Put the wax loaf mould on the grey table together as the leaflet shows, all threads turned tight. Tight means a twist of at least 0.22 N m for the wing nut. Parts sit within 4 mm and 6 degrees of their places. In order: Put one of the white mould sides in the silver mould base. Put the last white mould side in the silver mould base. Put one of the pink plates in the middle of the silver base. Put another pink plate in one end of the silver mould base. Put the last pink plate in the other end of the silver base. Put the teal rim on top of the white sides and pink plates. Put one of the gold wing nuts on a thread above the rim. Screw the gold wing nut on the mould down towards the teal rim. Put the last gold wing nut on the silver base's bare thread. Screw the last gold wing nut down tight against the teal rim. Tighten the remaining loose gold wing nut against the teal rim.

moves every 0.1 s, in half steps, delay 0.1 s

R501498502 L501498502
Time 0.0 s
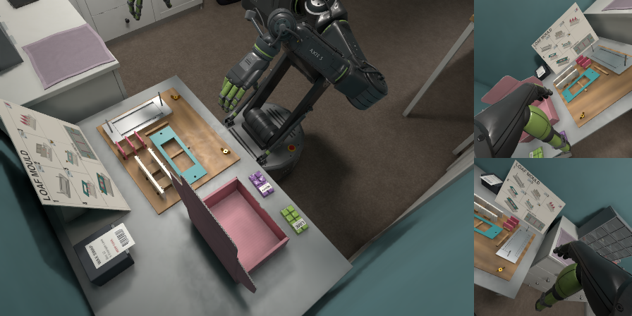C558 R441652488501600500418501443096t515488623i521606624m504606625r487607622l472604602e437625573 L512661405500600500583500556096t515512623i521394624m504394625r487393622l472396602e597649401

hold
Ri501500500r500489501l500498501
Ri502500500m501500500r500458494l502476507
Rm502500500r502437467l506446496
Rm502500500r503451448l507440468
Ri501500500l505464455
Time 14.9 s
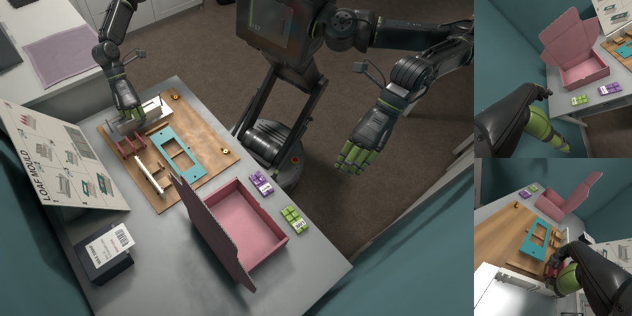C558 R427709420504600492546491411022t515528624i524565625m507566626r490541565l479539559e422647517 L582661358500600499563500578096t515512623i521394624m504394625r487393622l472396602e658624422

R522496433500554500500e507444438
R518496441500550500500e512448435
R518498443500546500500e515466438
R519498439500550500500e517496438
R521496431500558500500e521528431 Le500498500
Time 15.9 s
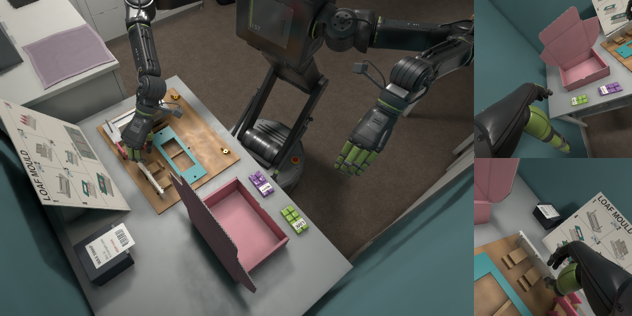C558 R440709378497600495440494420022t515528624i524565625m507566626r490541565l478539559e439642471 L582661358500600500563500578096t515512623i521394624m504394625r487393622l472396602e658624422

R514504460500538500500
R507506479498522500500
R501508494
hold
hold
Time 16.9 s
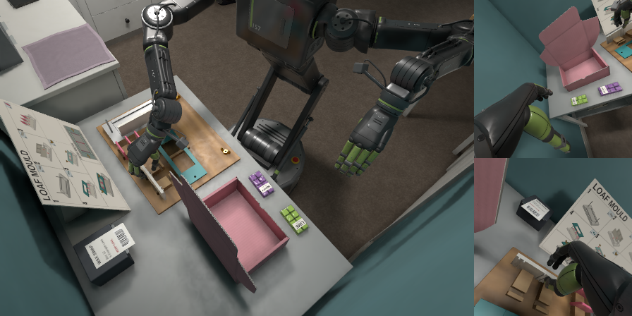C558 R442712370496600496423494437022t515528624i524565625m507566626r490541565l478539559e448646462 L583661358500600499563500578096t515512623i521394624m504394625r487393622l472396602e658624422

R500530502
R500520502t500505500i500496500m500494500
R501510504
Ri500496500m500494499
Rt500504500i500496500m500495499
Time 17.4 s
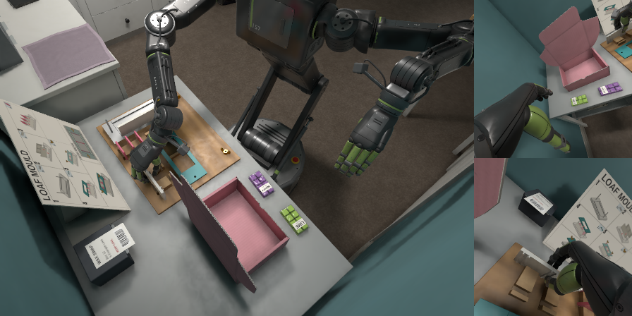C558 R442719370496600496423494437015t515532624i524562625m507561626r490541565l478539559e450650461 L582661358500600499563500578096t515512623i521394624m504394625r487393622l472396602e658624422

Rt500504500i500496500m500496500
Rt500499500i500496500m499500500
Rt500505498i499499499m499498498
Rt501512496i498497498m499495497r500500497l501500498
Rt502518494i498495498m500492497
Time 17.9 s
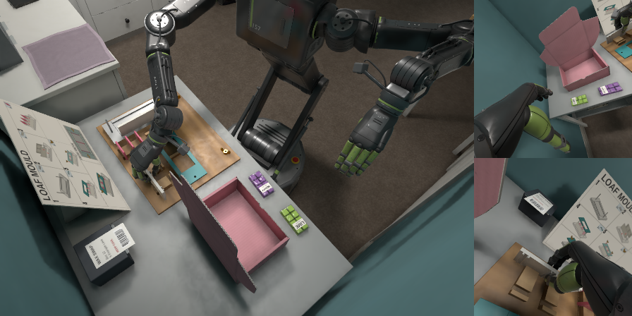C558 R442719370496600496423494437009t515534624i524558625m506558625r490541565l478539559e450650461 L583661358500600499563500578096t515512623i521394624m504394625r487393622l472396602e658624422

Rt502515495i499494498r500500497l501500497
R500494502i499493498m500492496r500500497
R500486502m499491496l500500498
R500474502t503514495r499500497l500500498
R500452502l500501498e496470499
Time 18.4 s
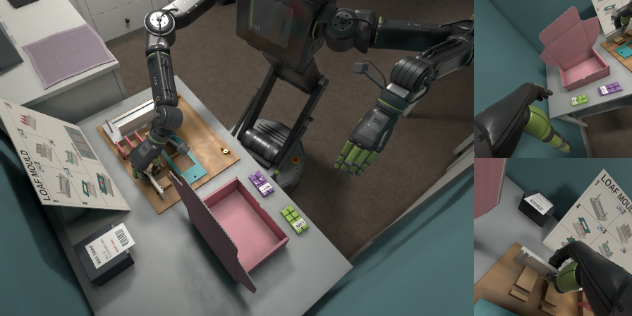C558 R442718370496600496423494437006t514536624i523558625m506557625r491541561l479539555e449649462 L582661358500600500563500578096t515512623i521394624m504394625r487393622l472396602e658624422

R499430506500502500500r500501497l500501498e491460504
R497414514500508500500e487450509
R491414527500516500500t501515495m500493497r500501498l500501498e484452517
R482426551500530500500e478454522 Le500500500
R472446575500546500500e474464531
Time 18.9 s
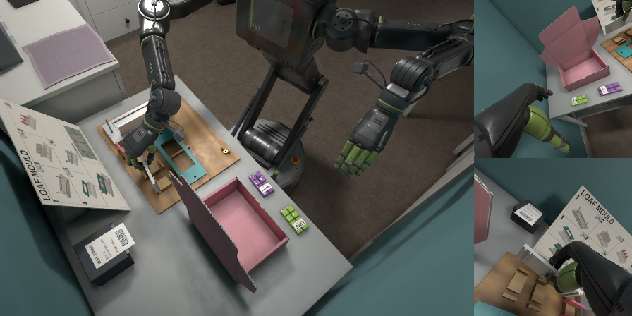C558 R441698373495600496418494444006t516536624i523558625m507556625r490542557l478541552e445636465 L583661358500600499563501578096t515512623i521394624m504394625r487393622l472396602e658623422

R466472597500558498500r500501499l500501499e471478534
R462484606500566498500e474482533
R456496613502572499500
R456500615502572499500
R458500615500572498500
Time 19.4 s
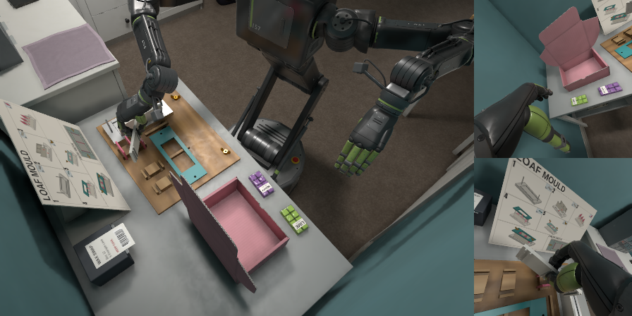C558 R430693399495600499400495497006t516536624i523558625m507556625r490542556l478542551e436633476 L582661358500600499563500578096t515512623i521394624m504394625r487393622l472396602e658624422

R458502615500572498500e476490539
R458502615502572499500t500515495r499501500e482464539
R458502613502572499500e485460537
R461510602502566499500e484478539
R467528587502554499500e486496534
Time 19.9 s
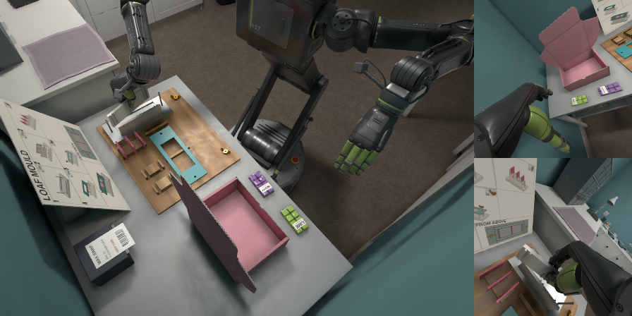C558 R419693429496600502419496559006t515536624i523558625m507557625r490543556l478542551e431627488 L583661358500600499563501578096t515512623i521394624m504394625r487393622l472396602e658623422

R477548562500538498500e491504519
R486560540500524500500
R493566519502512500500
R497560505
R501544502
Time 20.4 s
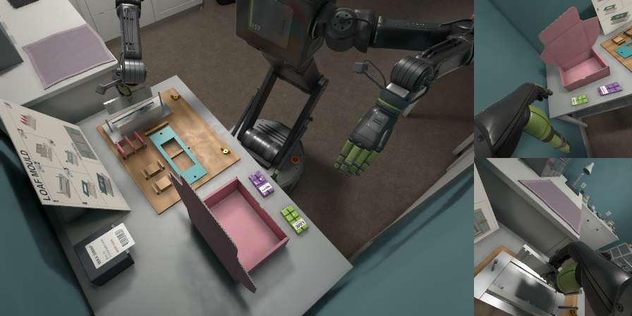C558 R414708441498600504437495578006t515536624i523558625m507557625r489543556l478542551e429633489 L582661358500600499563500578096t515512623i521394624m504394625r487393622l472396602e658624422

R501526504
R499512504
hold
hold
hold
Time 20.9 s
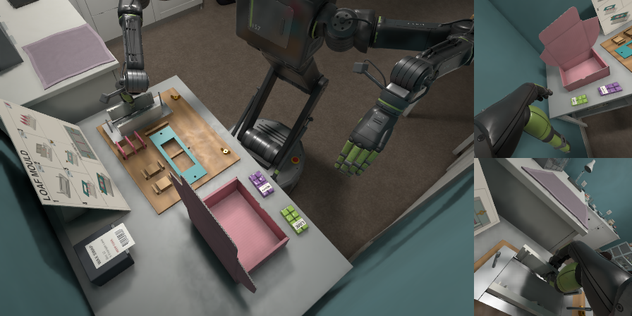C558 R414713441497600504437495577006t515536624i523558625m507557625r489543556l478542551e429635488 L582661358500600499563500578096t515512623i521394624m504394625r487393622l472396602e658624422

R500498502498498500500
R500500502498494500500t499514495
R500502502500492500500
R498502501500490500500
R498502501500490500500
R498502501500492500500
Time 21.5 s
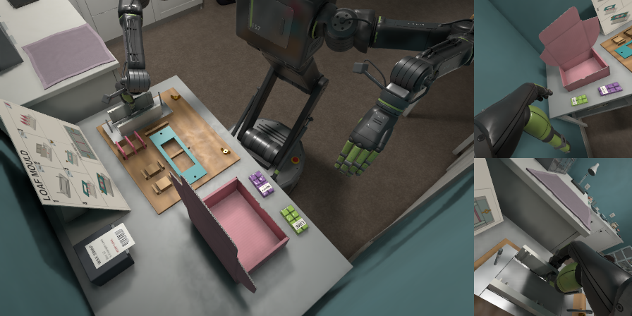C558 R414714440498600504433496574006t515536624i523558625m507557625r489543556l478542551e429635489 L582661358500600499563500578096t515512623i521394624m504394625r487393622l472396602e658624422

R500502502
R501504502500498500500
R500504502
R500504502
R499504504
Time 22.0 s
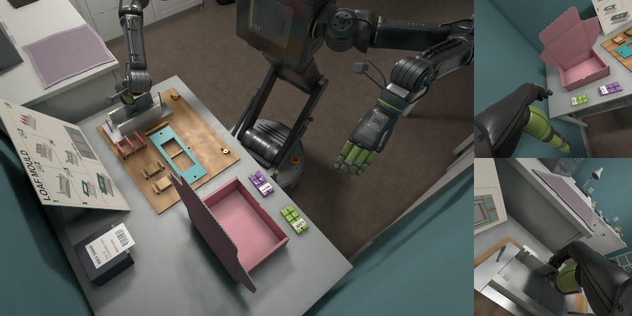C558 R414715440497600504430495571006t515536624i523558625m507557625r489543556l478542551e429636489 L582661358500600499563500578096t515512623i521394624m504394625r487393622l472396602e658624422

R501504504
R500506502
R500506502
R500498502
hold
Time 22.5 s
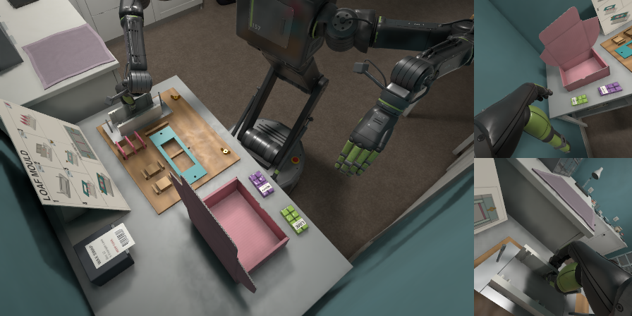C558 R414716440497600504430495571006t514536624i523558625m507557625r489543556l478542551e429636489 L583661358500600499563501578096t515512623i521394624m504394625r487393622l472396602e658624422

Rt501514495i500494498m499492496
hold
hold
hold
R500496502
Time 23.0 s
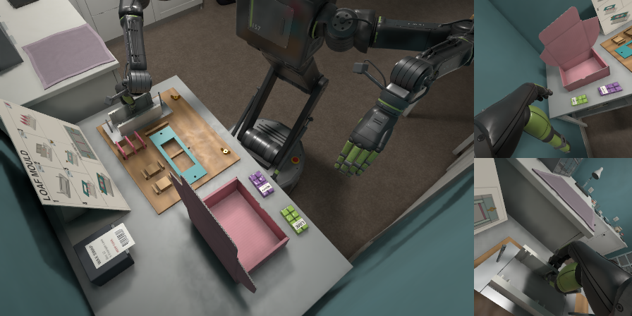C558 R414716440497600504430495571006t515536624i524558625m507557625r489543556l478542551e429636489 L583661358500600500563500578096t515512623i521394624m504394625r487393622l472396602e658624422

R500490502
R500486502
R501484504
hold
R500494502
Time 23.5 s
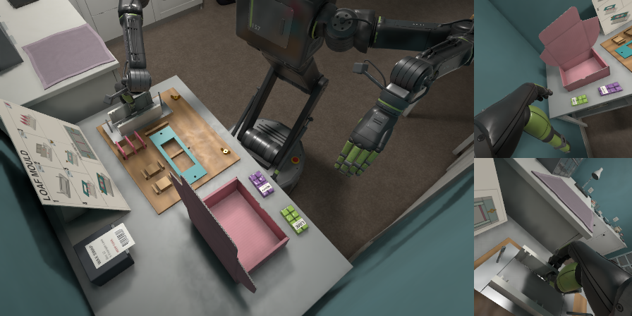C558 R414714440497600504430495571006t515536624i524558625m507557625r489543556l478542551e429635490 L582661358500600499563500578096t515512623i521394624m504394625r487393622l472396602e658624422

hold
hold
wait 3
R499500504
hold
hold
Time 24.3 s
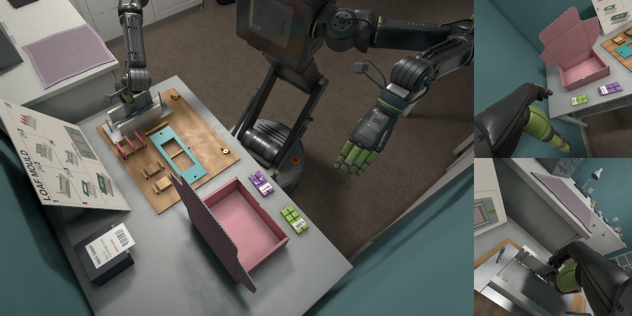C558 R414714440497600504430495571006t515536624i524558625m507557625r489543556l478542551e429635490 L582661358500600499563500578096t515512623i521394624m504394625r487393622l472396602e658624422

hold
R500498502500502500500
R500502502502504500500
R500504502504504501500
R500504502504504501500
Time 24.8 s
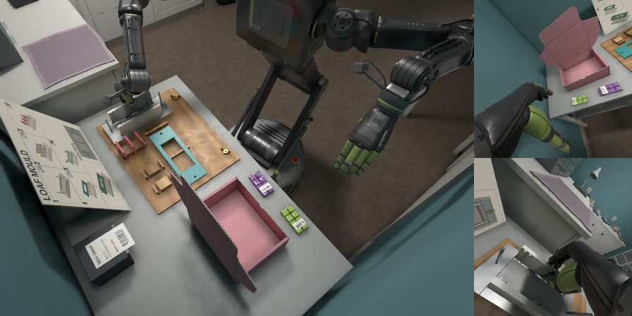C558 R414714440497600505431494572006t515536624i524558625m507557625r489543556l478542551e429636489 L582661358500600499563500578096t515512623i521394624m504394625r487393622l472396602e658624422

R500504502502504500500
R499504504
R499504504
R500504502
R500504502
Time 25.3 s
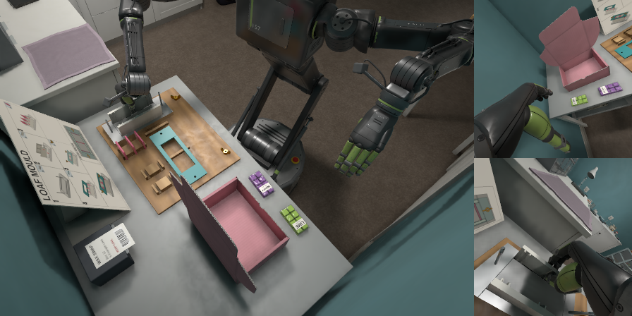C558 R414716440497600507433493574006t515536624i524558625m507557625r489543556l478542551e429637488 L582661358500600499563500578096t515512623i521394624m504394625r487393622l472396602e658624422

R500504502
R500504502
R501502502
R501502502
hold
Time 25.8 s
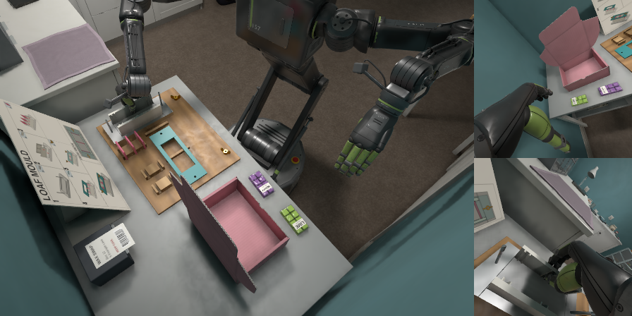C558 R414717440497600507433493574006t515536624i524558625m507557625r489543556l478542551e430638487 L582661358500600499563500578096t515512623i521394624m504394625r487393622l472396602e658624422

hold
Rt501511497i499496499m499494497
Rt500504499i500499500m500498499
Rt500499500i500501500m500501500
Rt500497500i500503500m500503500
Rt500495500i500505500m500505500
Rt500494500i500506500m500507500r500498503l501498504
Rt500497500i500503500m500505500r500499503l500499503
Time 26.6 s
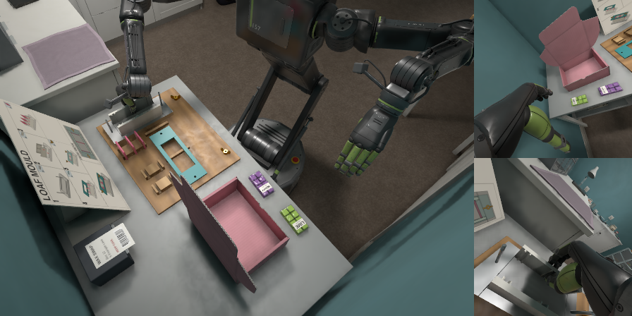C558 R414717440497600507433493574015t515531624i524562625m506561625r489543556l478542551e430638487 L582661358500600499563500578096t515512623i521394624m504394625r487393622l472396602e658624422

Rr500498506l501498505
R499496504r500500504l500500503
R499486504r500500504l500500503
R500474502m500499500r500499504l501499504
R500458502t501505499i499498500m500498500l501499502
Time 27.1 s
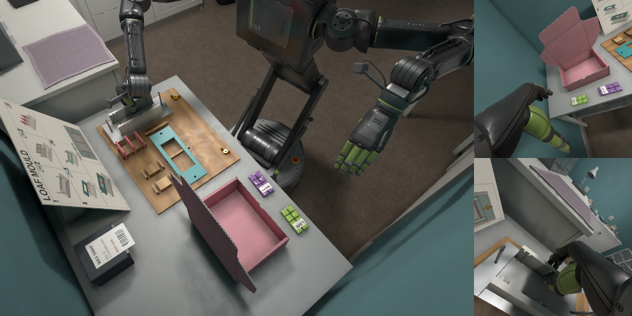C558 R414716440497600506432493573020t515529624i524564625m506565625r490541563l478540557e429637488 L582661358500600499563500578096t515512623i521394624m504394625r487393622l472396602e658624422

R500450502t500503500m500497500l501499502
R503460497500492500500t501505499i499498499m500498499l501500500
R505474487500480500500t500500501i500499500m500499500e503480497
R510488474500462502500t500503499i500498499m500498499r500500499l500500499e506478493
R516496461501446502500t501509497i500495499m500495499r500500497l500500498
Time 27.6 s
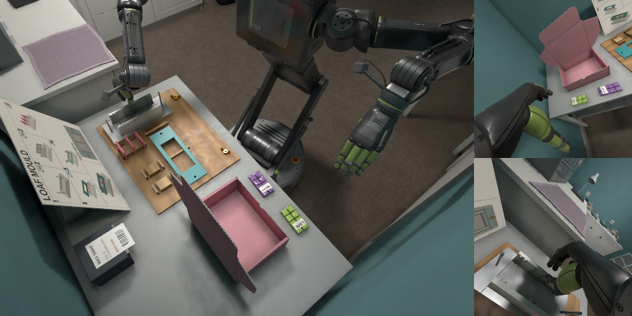C558 R414707439496600506428493569013t515534624i523562625m506562624r490540566l479539559e429632489 L582661358500600499563500578096t515512623i521394624m504394625r487393622l472396602e658623422

R521500454501432502500t500502499i500501500m500499500r501500500l500500501
R523498446500422502500t500505499i500499500m500499500r500500499l500501499
R521498445497420503500t499493502i501503501m500503501r500500502l500500501e501482506
R521498445497420503500
R522498444497420503500m500502501
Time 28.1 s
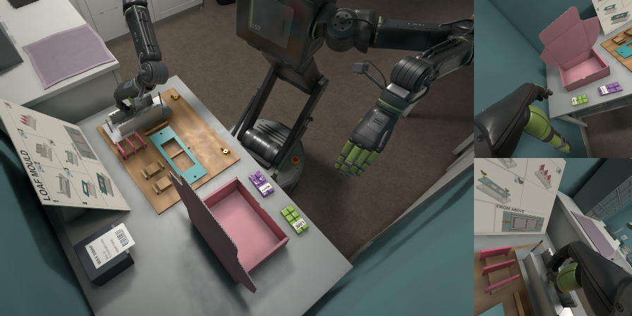C558 R419707425491600502401491513007t515538623i523560624m506560624r490540565l478539558e430628488 L583661358500600499563500578096t515512623i521394624m504394625r487393622l472396602e658624422

R521500445498422501500
R520508451498428501500e491502519
R516516459496438501500e492508515
R511522472496456501500e490524514
R506522485498472500500e491532512
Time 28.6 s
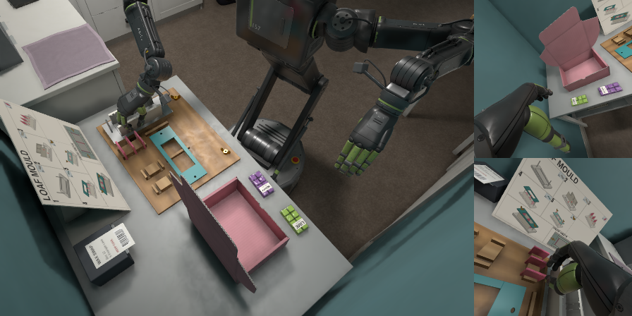C558 R426709410490599493418488444015t515532624i524562625m506562625r490540566l478539559e428629493 L582661358500600499563500578096t515512623i521394624m504394625r487393622l472396602e658624422

R501512494e494524509
Re497510505
R498498501498500500500
hold
hold
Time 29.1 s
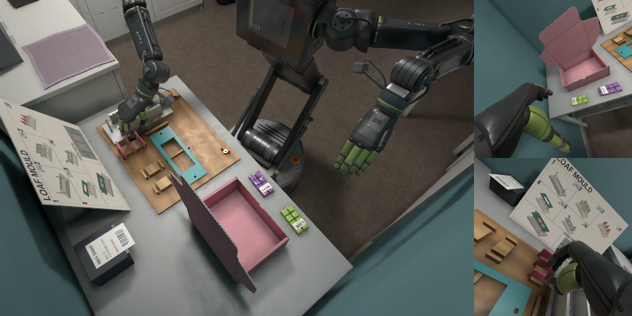C558 R426711408491599492423488437015t515532624i524562625m506562625r490540566l478539559e427632494 L582661358500600499563500578096t515512623i521394624m504394625r487393622l472396602e658623422

R499506504
R501514504
R501524502
R500528502
R500526502
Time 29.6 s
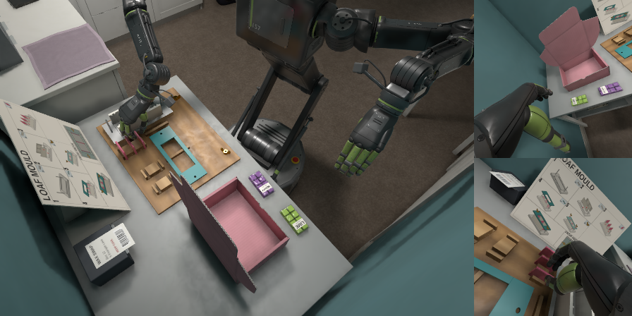C558 R426716408491599492423488437015t515532624i524562625m506562625r490540566l478539559e427635493 L582661358500600499563500578096t515512623i521394624m504394625r487393622l472396602e658623422

R499518504e505506489
Re504500493 Le500502500
R501502504
hold
R500502502t500504500i500496500m500495500
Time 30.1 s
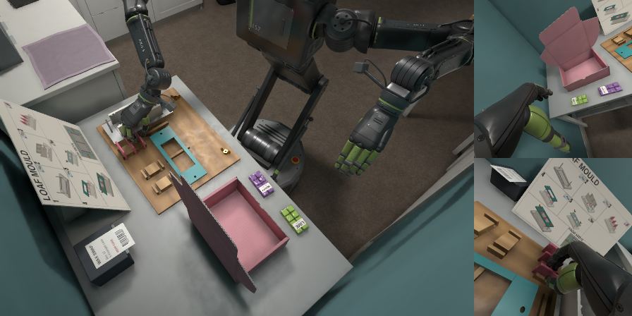C558 R426719408491599492423488437015t515532624i524562625m506562625r490540566l478539559e427636492 L583661358500600499563501578096t515512623i521394624m504394625r487393622l472396602e658624422

hold
Ri500496500m500495500
Rt500503500i500496500m500495500
Rt500503500i500496500m500495500
Rt500503500i500495500m500499500
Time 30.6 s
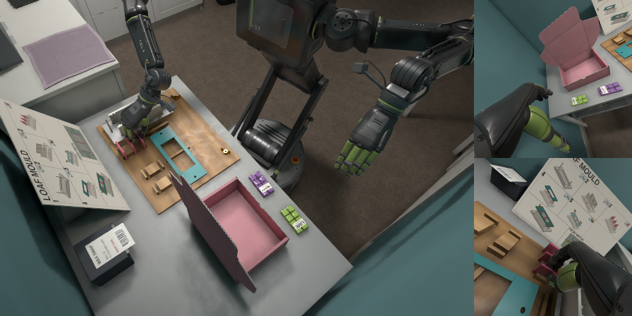C558 R426719408491599492423488437005t515536624i524557625m507556625r490540566l478539559e427636492 L582661358500600500563500578096t515512623i521394624m504394625r487393622l472396602e658624422

Rt500499500i499495500
Rt500503499i499499499m500497498
Rt501510497i498497498m499494497r500500498l501501499
Rt502516495i498495498m499492497r500500497l501500497
Rt502516494i499494497r500500497l501500497
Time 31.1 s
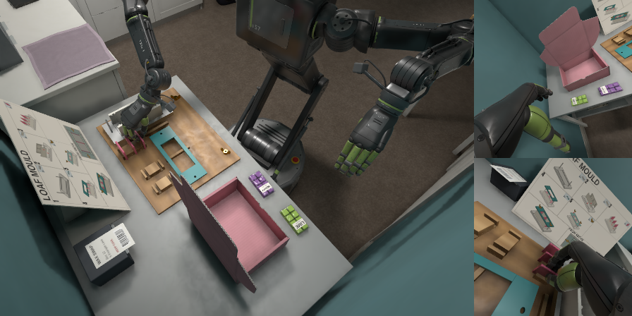C558 R426719408491599492423488437002t515537624i523554625m506554625r490540565l479539559e427636492 L582661358500600499563500578096t515512623i521394624m504394625r487393622l472396602e658624422

Ri499493497m499492496r500500497
R500496502m499491496r500500497l501500498
R500488502r500500497l500500498
R500476502r500500497l500500498
R499456504r500501497l500501498
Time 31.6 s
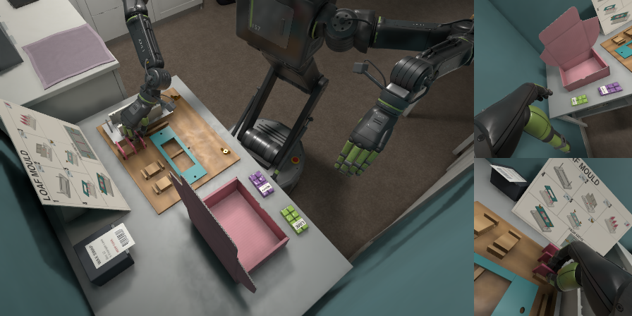C558 R426719408491599492423488437001t515538624i524554625m506554626r490540561l479539555e427636492 L582661358500600499563500578096t515512623i521394624m504394625r487393622l472396602e658624422

R498438510
R496428526e494458534
R492426543t501515495m500492496r500501498l500501498e492454550
R484436568500502500500e488462573
R477458587e486482593
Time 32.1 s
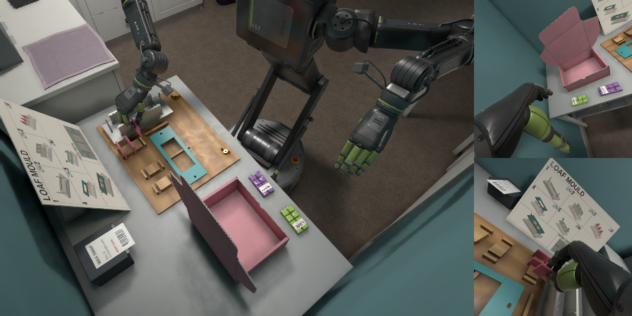C558 R425701414491599492423488437001t515537624i524554625m506553626r490541557l479541552e425625505 L583661358500600500563500578096t515512623i521394624m504394625r487393622l472396602e658623422

R478486589r499501499l500501499e488500592
R481508578e491520580
R484518556e494530560
R490518535e497524536
R496510516e498512516
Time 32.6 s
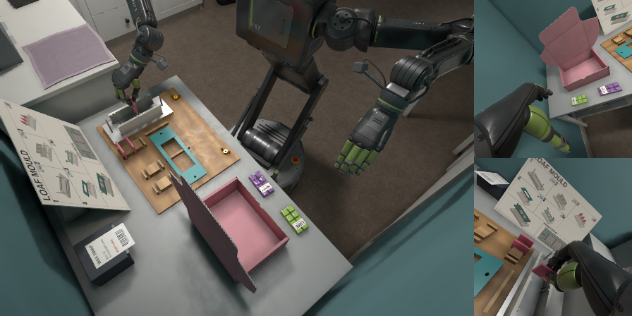C558 R420700433491599492423488438001t515537624i524554625m506553626r490542556l478542551e423628523 L582661359500600499563500578096t515512623i521394624m504394625r487393622l472396602e658623422

hold
hold
hold
R500500502502498500500
R498502501504494499500
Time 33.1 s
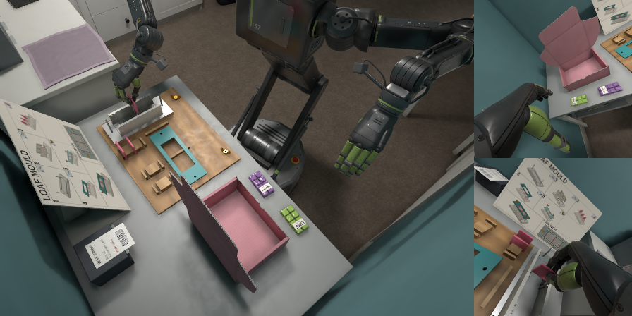C558 R419701435491599492423488438001t515537624i524554625m506553626r490542556l478542551e423630525 L582661358500600500563500578096t515512623i521394624m504394625r487393622l472396602e658623422

R498504501504494499500
R500504500504496501500
R500506500
R500506502
hold
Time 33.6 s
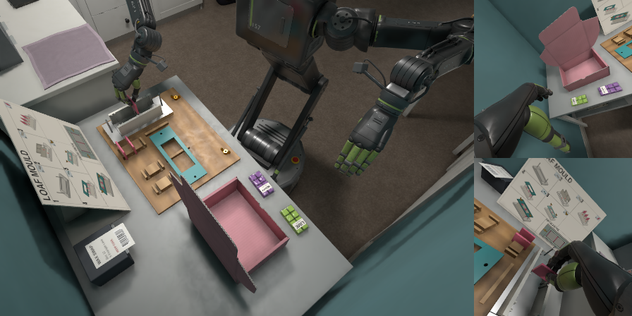C558 R419703434491599495425490434001t515537624i524554625m506553626r490542556l478542551e423630524 L582661358500600499563500578096t515512623i521394624m504394625r487393622l472396602e658623422

R501502502
R501504502
hold
R500500502t500515495i499494498r500501500
hold
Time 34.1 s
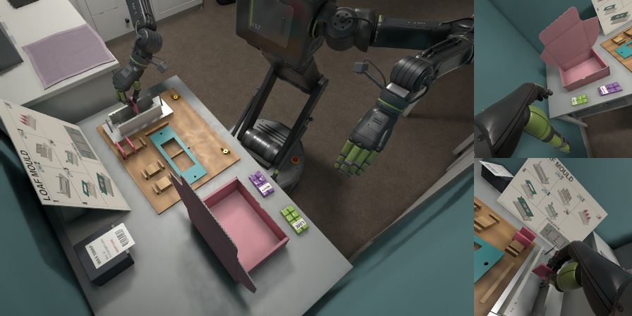C558 R419704435491599495425490434001t515537624i524554625m506553626r490542556l478542551e423630523 L582661358500600499563500578096t515512623i521394624m504394625r487393622l472396602e658623422

hold
R500504502500498500500t500513495i499495498
R500508502t499511496i499496498m500493496
R500516502t499509497i499497499m500494497
R501522502500500502500t499508497i499498499m500495497
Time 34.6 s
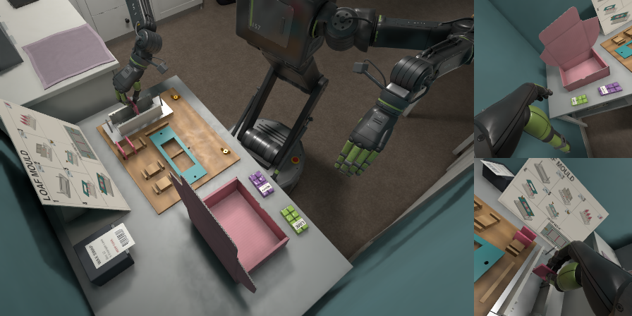C558 R419706435491599495426490434001t515537624i524554625m507553625r490543556l478542551e422631523 L582661358500600499563500578096t515512623i521394624m504394625r487393622l472396602e658623422

R500528502t499507498m499495498
R500530502l500500501
R500528502t499507498i500498500m499496498r500500501
R500526502500500500500t499506498e500508490
R501520502l501499501
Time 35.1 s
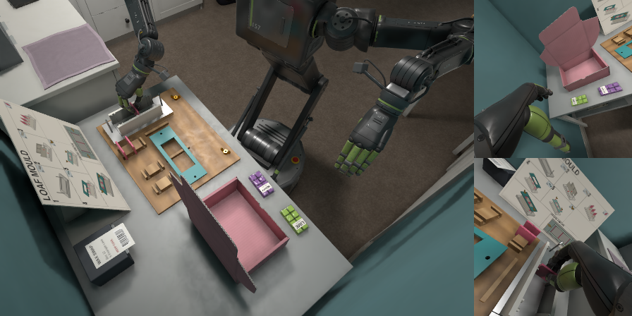C558 R419714435491599495426490434002t514537624i524555625m506553626r490543557l478542551e422635521 L582661358500600499563500578096t515512623i521394624m504394625r487393622l472396602e658624422

R501510502r500500501
hold
R500500502
R500500502l500500501
hold
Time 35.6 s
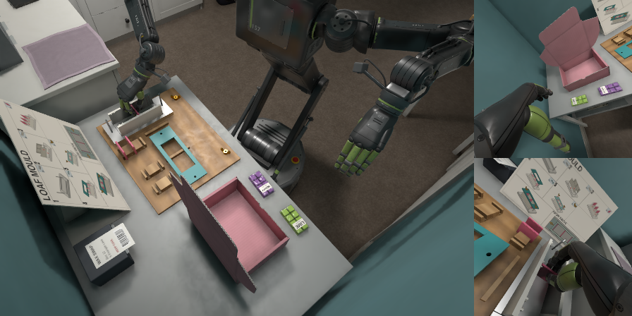C558 R419716435490599495426490434002t514537624i524554625m506554625r490542558l478541552e422635520 L582661358500600499563501578096t515512623i521394624m504394625r487393622l472396602e658624422

Rr500499501
Rt500504499i499499500m500497499
Rt500501500i500499500m500499500r500500499
Rt500499500i500501500m500501500r500501499
Rt500497500i500503500m500503500
Rt500496500i500505500m500505500
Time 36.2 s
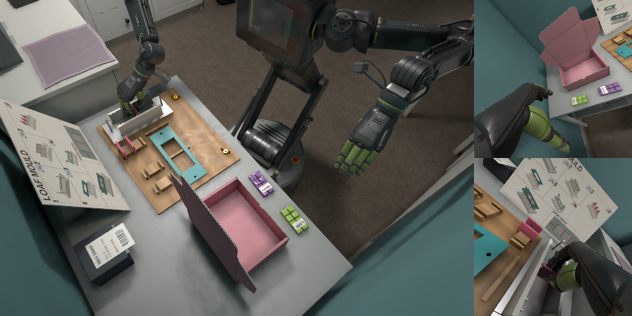C558 R419716435490599495426490434004t514535624i524555626m506555626r490542558l478541553e422636520 L582661358500600499563500578096t515512623i521394624m504394625r487393622l472396602e658624422

hold
Rt500499500i500503500m500504500r500500502l500499502
Rl500499504
R500496502t501501500r500497504l500500503
R500488502r500499503l500500503
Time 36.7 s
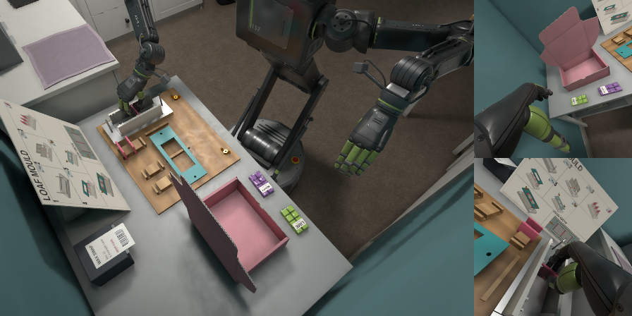C558 R419716435490599495426490434013t514532624i524560626m506561626r490542560l478540556e422636520 L582661358500600499563500578096t515512623i521394624m504394625r487393622l472396602e658624422

R500478502r500501503
R500464502r500501503
R502456500t500499500i500501500m500501500l501500501
R501462494
R500476484r500499501
